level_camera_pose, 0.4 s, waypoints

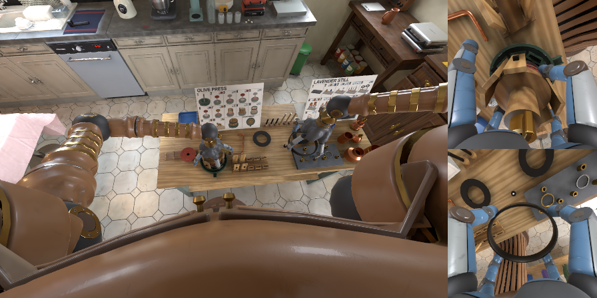R 416 721 371, 0 100 0, 37 0 -93, 140, tips 0 -79 179, 79 0 179, 0 80 179, -80 0 179. L -65 859 348, 0 100 0, 40 0 -92, 91, tips 0 57 177, 121 0 176, 0 -54 178, -116 0 177. Base. Camera 1743, 0 91 42, 100 0 0
R604680343500600500537500407140t500500500i500500500m500500500r500500500 L484715337500600500540500408091t500500500i500500500m500500500r500500500 B500500500

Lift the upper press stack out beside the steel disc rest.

R604680343500600500537500407125t499518499i467503496m499463496r538504495 L483687337500600500540500408077t500471490m500544481
